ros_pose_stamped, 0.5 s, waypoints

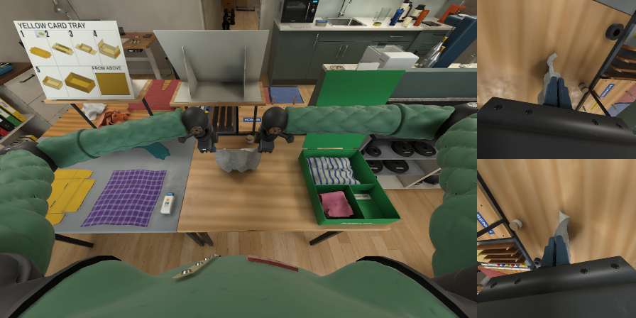R 611 -98 221, 24 11 -97, -97 0 -24, 2. L 613 115 221, 24 -14 -96, 97 0 24, 2. Base. Head 0 52. Camera 140 0 762, 61 0 -79, 0 -100 0
right_pose: {position: {x: 0.6108, y: -0.0975, z: 0.2213}, orientation: {x: -0.705, y: 0.697, z: -0.047, w: 0.122}}
right_gripper: {position: 0.0025}
left_pose: {position: {x: 0.6126, y: 0.1151, z: 0.2207}, orientation: {x: 0.707, y: 0.694, z: 0.034, w: 0.135}}
left_gripper: {position: 0.0017}
base: {forward: 0.0000, left: 0.0000, turn_left: 0.000}
head: {pan: 0.002, tilt: 0.906}

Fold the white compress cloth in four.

right_pose: {position: {x: 0.5600, y: -0.0963, z: 0.1920}, orientation: {x: -0.705, y: 0.695, z: -0.054, w: 0.129}}
right_gripper: {position: 0.0036}
left_pose: {position: {x: 0.5623, y: 0.1157, z: 0.1911}, orientation: {x: 0.710, y: 0.695, z: 0.012, w: 0.112}}
left_gripper: {position: 0.0032}
head: {pan: 0.000, tilt: 0.905}
